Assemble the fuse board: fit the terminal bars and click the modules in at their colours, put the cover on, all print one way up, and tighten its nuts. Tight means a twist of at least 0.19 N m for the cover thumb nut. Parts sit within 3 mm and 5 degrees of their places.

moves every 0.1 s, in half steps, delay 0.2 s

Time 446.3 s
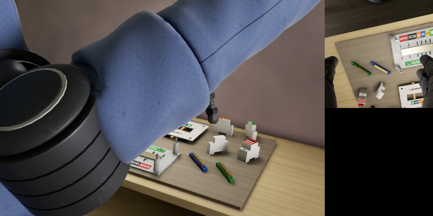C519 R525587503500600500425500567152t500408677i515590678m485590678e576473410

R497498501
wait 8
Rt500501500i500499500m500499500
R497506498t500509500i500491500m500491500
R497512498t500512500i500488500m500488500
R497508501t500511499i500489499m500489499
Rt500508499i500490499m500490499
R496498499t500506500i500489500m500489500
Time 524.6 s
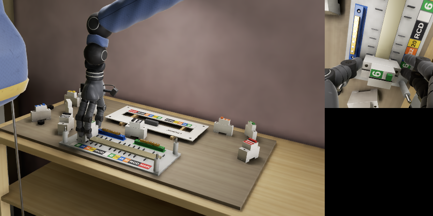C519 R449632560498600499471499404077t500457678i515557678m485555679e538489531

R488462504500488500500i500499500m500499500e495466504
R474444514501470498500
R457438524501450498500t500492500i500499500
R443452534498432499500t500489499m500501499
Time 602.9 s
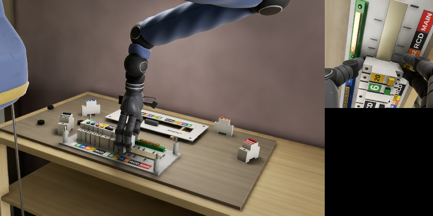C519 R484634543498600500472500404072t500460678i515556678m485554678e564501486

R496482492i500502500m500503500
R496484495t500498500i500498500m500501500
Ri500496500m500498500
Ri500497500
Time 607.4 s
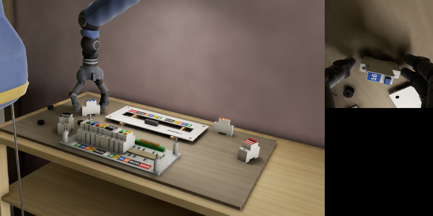C519 R434636624500600500585500552090t500443677i515556678m485556678e501491561

Rt500524500m500482500
Rt500521502m500486502
Rt500523499m500480498
R498498499t500525496m500480497
Rt500526494m500479497
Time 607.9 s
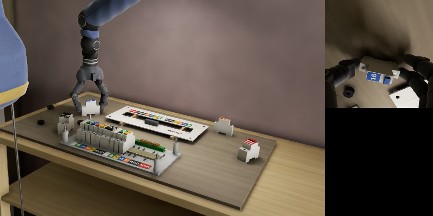C519 R434636624500600500585500552074t500456678i515556678m485549679e501491561

Rm500477498
Rt500521495m500474497
Rm500472497
hold
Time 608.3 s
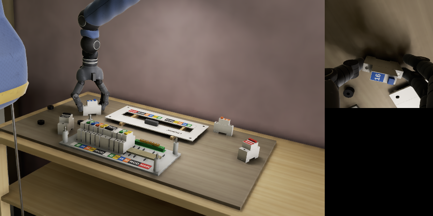C519 R434636624500600500585500552070t500462678i515556678m485553679e501491561

hold
R498496499
R498492499
R497484498
R497472498
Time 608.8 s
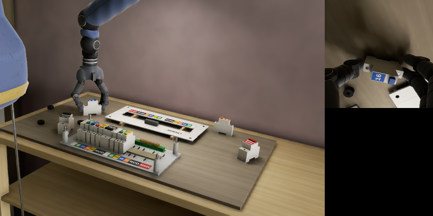C519 R434635624500600500585500552070t500463678i515556678m485554680e501491561

R503452492500506500500
R511434481500516500500
R525426459500532500500
R538426439500548500500
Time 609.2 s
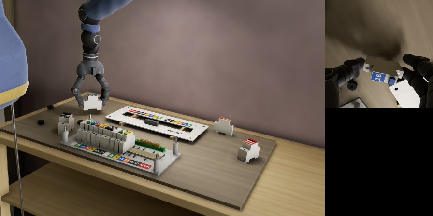C519 R435628623500600500587500549070t500463678i515556678m485554680e503487559

R551438423497560501500
R554450419497568501500
R556466412497572501500e579494432
R557476411498574499500
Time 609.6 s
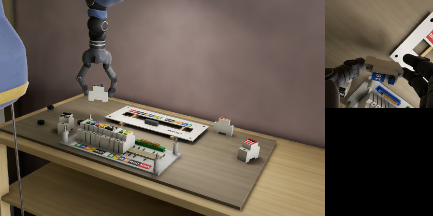C519 R445613609499600500599500512070t500463678i515556678m485554680e518480549

R558482409498574499500
R561488406497576501500
R561494406497576501500
R561498406498576499500e568512413
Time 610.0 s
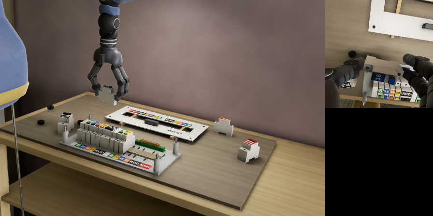C519 R458608589499600501590501457070t500463678i515556678m485554680e536480532

R561500406498576499500e564512408
R559500407497576501500e560516403
R559500407497576501500e555514400
R559496407498576499500
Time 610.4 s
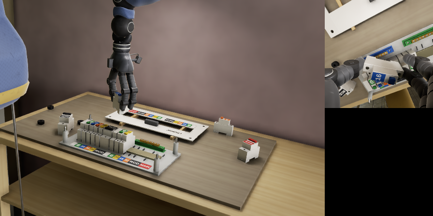C519 R472608568499600501551501414070t500463678i515556678m485554680e551482512

R559496407498576499500
R557502411497572501500
R544534431497556501500e528524418
R529566452498540499500
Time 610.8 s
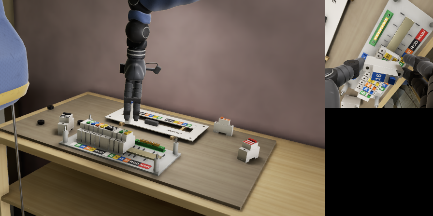C519 R486608548499600501495500400070t500463678i515556678m485554680e563485487

R513576477498520499500
R502570494
R498548499
R497526498
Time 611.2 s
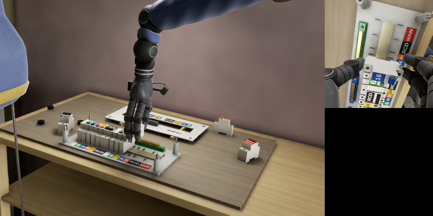C519 R492623539498600499470499405070t500463678i515556678m485554680e567493476

R498510496
R497500498
hold
hold
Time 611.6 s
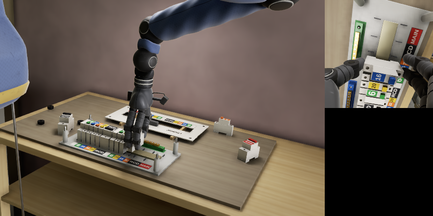C519 R492629539499600499470499405070t500463678i515556678m485554680e567497477

R489496505500498500500
R482498509499498502500
R482510509499498502500
R487518506499498502500e497506512
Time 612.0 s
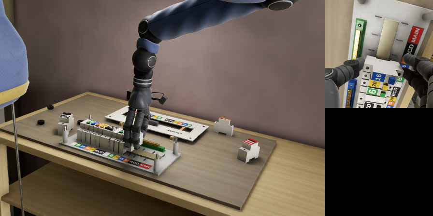C519 R490629540498600499471499404070t500463678i515556678m485554680e567497478

R493516500e494506508
R496510499
R498508499
R498508499
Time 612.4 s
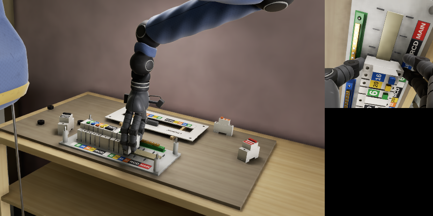C519 R488632541497600498472498404070t500463678i515556678m485554680e566499482

R497508498
R497512498
R498512499
hold
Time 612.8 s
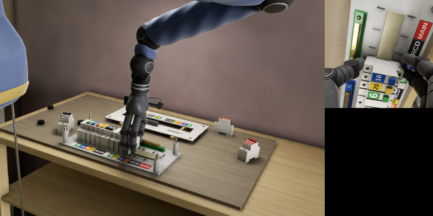C519 R488634541497600499472498404070t500463678i515556678m485554679e565500482

hold
R497504498t500514497m500478499
R497500498t500505499m500492500
R497498498t500499500i500501500m500501500
R495496497t500498500i500503500m500502500
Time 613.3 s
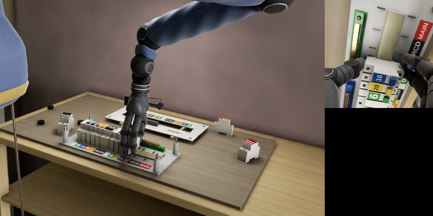C519 R489634541497600498472498404069t500464678i515556678m485555679e566500482

R494490494t500497500i500504500m500503500
R494482494t500496500i500505500m500504500
Rt500485500i500502500
Rt500480499i500499500m500501499
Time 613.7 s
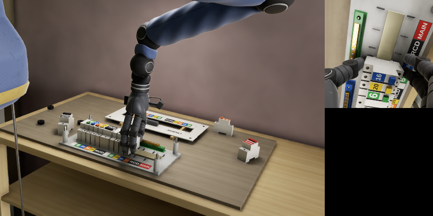C519 R488633541497600499472498404075t500460678i515558678m485557679e566500481

R497498498t500485499i500497500m500498499
hold
hold
hold
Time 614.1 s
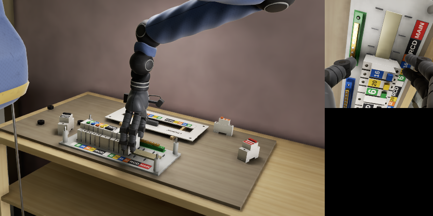C519 R488632541497600499472498404095t500442677i515559678m485559679e566499481

R498484499
R500466500
R506444506500506500500
R519430515498512499500e508462481
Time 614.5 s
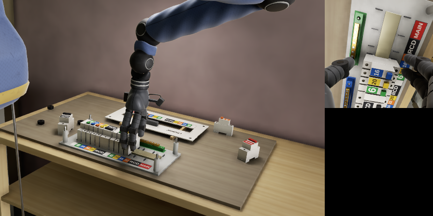C519 R488630541497600499472498404095t500441677i515558678m485558679e566499481

R550448533498528499500
R577474551501542498500
R591492558501548498500
R591496561501550498500
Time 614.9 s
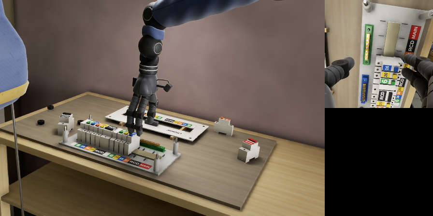C519 R497618546497600499457498410095t500441677i515558678m485558679e567492477

R589498562499550497500
R588496559499548497500e498490506
R590496560501548498500e497494508
R590496560502550497500e498500511
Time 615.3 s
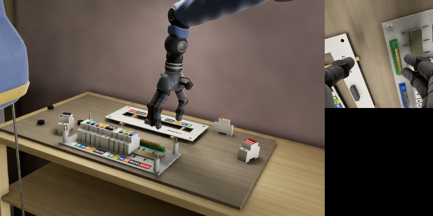C519 R517618560497600499427497432095t500441677i515558678m485558679e568492473

R591498558501550496500
R590496560501548496500
R590498560501548498500
R590496560501550498500
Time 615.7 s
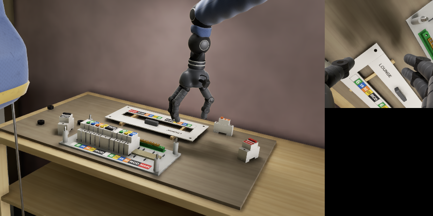C519 R538618574498600500407498465095t500441677i515558678m485558679e567491477

R591498558501550496500e486510546
R588498559501548496500e482510553
R580498556501544496500e479514556
R570500547501538496500
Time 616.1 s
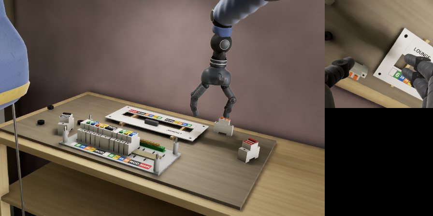C519 R557618586498600500400498497095t500441677i515558678m485558679e565493484

R545506530502526497500
R522512514501514498500
R505510503
R498502499
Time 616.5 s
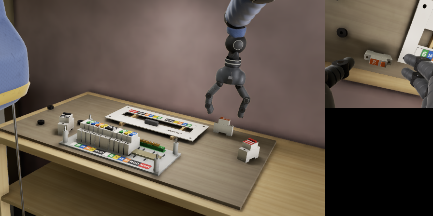C519 R572619596499600500403499526095t500441677i515558678m485558678e561495494

hold
hold
R497508498501500498500t500503500i500498500m500497500
R497520498t500507500i500495500m500496500
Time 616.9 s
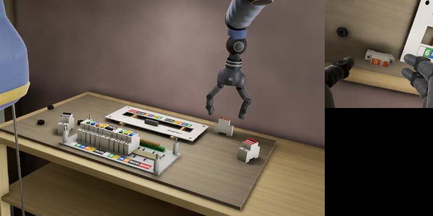C519 R573621597499600500404499528095t500441677i515558678m485558678e561496495

R498536499t500502500i500498500m500498500
R497546501t500508500i500494500m500494500
R497546498t500498500i500501500m500500499
R498536499i500501500m500501500
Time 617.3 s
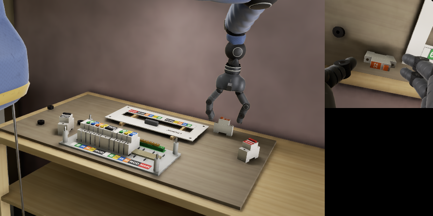C519 R573627597499600500404499528088t500445677i515555678m485555678e560499495

R497522498
R495510497
R497502498
hold
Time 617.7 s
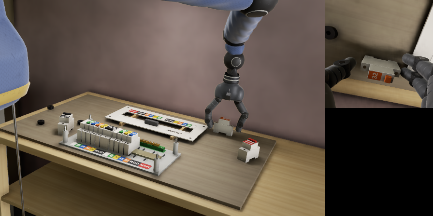C519 R573635597500600500404499528089t500444677i515555678m485555678e559504497

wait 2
Rt500524500m500482500
Rt500521501m500486502
Rt500523499m500480498
Rt500525496m500480497
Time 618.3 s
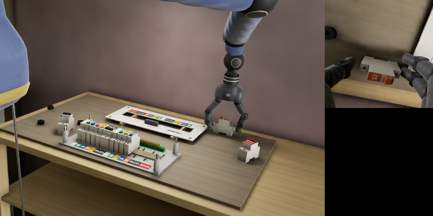C519 R573636597500600500404500528083t500448677i515555678m485552679e559504497

Rt500526495m500479497
Rt500524495m500477498
Rt500520495m500474497
Rm500472497
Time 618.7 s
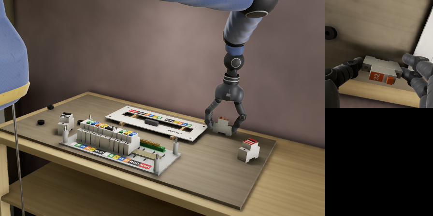C519 R573636597500600500404499528070t500461679i515555678m485553679e559504497

hold
hold
R497494498
R497490498
R496482499
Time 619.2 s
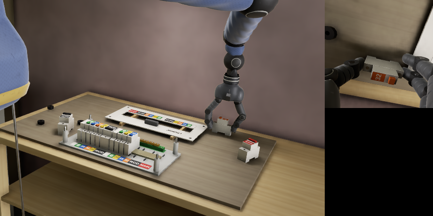C519 R573635597499600501404499528069t500463678i515555678m485554680e559504497

R494472498e498488506
R483460486500492500500e506478492
R467452473500482500500e513476477
R444454458500468500500e517472463
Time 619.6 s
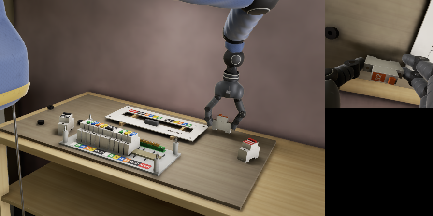C519 R573632596500600501404500527069t500463678i515555678m485554680e560502496

R424464444500458500500
R415478436500452500500
R411492431497450501500
R409498432497448501500
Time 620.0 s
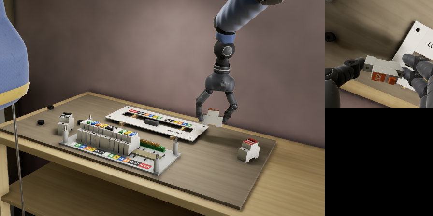C519 R560623586500600501400500501069t500463678i515555678m485554680e564495486

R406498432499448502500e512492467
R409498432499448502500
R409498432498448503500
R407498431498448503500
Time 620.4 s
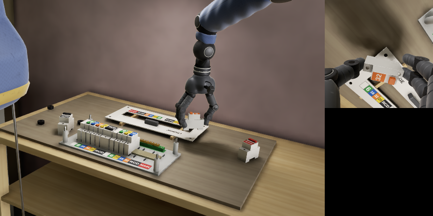C519 R540623571501600501407501462069t500463678i515555678m485554680e567493477

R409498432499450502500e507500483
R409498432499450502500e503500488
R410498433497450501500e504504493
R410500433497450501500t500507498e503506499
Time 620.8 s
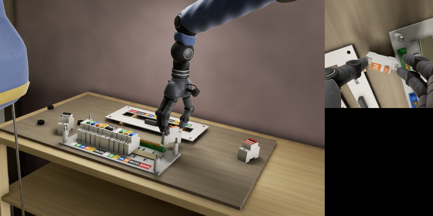C519 R520623556500600501429501429049t500474676i515555678m485537678e569492471

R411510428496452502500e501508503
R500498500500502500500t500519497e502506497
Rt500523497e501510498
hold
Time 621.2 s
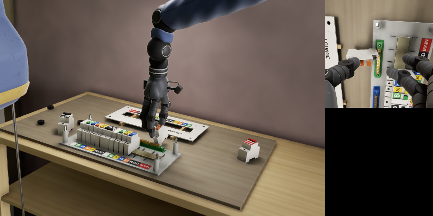C519 R505620547504600506456507411065t500453678i515555678m485526676e569491470

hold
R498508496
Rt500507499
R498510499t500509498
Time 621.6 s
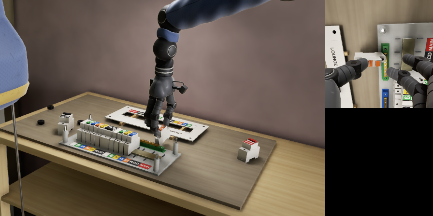C519 R510620550503600505448506415050t500468676i515555678m485526676e569491469

R502514504t500511498
R506520509t500511497
R508524510t500512497
R508526510t500512497
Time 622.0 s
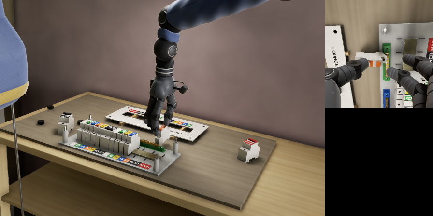C519 R510621551503600505448506415049t500469676i515555678m485526676e569492470

R506526509t500512497
R504520508t500512497
R502516504t500512497
R498506499t500512497
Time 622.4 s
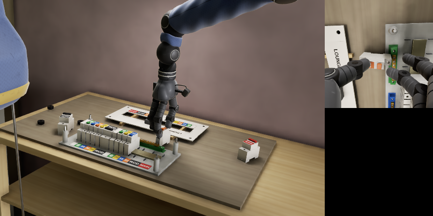C519 R513624555503600505448505415046t500472675i515555678m485526676e568493472

R498494496
R497492493t500511497
Rt500510497
Rt500510496
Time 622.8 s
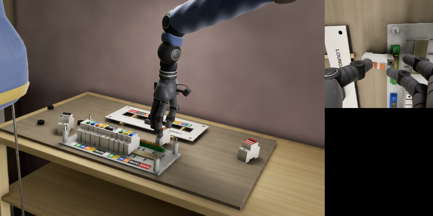C519 R513624556502600504448505415040t500478674i515555678m485526676e568493473

Rt500511496
Rt500501499i500495500m500511501
R498502496t500459503i500501500m500532502
Rt500453501i500501500m500531501
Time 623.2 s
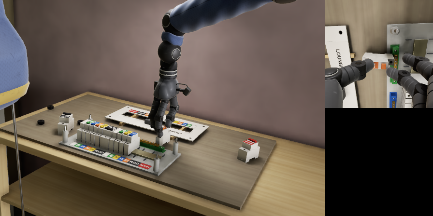C519 R513623556502600504448505415039t500479674i515555678m485526676e568493473

R499498502497500501500t500454498m500519500
R501496503496498502500t500490499m500505500
R503492507494494506500t500506501e499494509
R507488512490490508500t500512502m500499500e497486515
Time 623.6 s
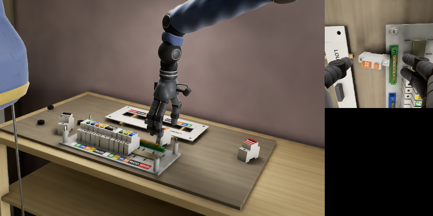C519 R513624555502600502448503415101t500432675i515555678m485556678e568493473

R507488514487486508500
R508490513486484510500t500503500
R508492513487486508500
R505494511489490505500
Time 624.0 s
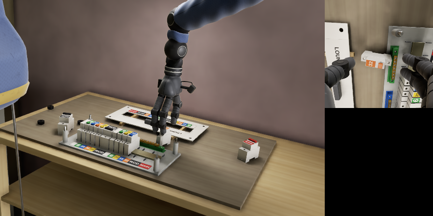C519 R515622558496600494456493411090t500442677i515555678m485555678e567491477

R501496506493494503500
hold
hold
R498504499501502498500
